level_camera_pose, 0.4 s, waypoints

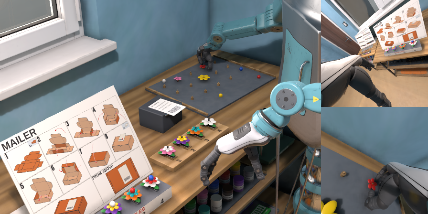R 157 958 2057, 0 100 0, -40 0 92, 20, tips 17 22 107, 17 72 108, 6 44 74. L 131 677 895, 0 100 -1, 100 0 1, 96, tips 15 12 123, 21 -106 124, 4 -106 125. Base. Camera 971, -2 49 87, 100 4 0
R539739764500600500460500592020t500500500i500500500m500500500 L533669474500600499600500501096t500500500i500500500m500500500 B500500500

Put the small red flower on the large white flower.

R539739764500600500460500592013t501505500i500494500
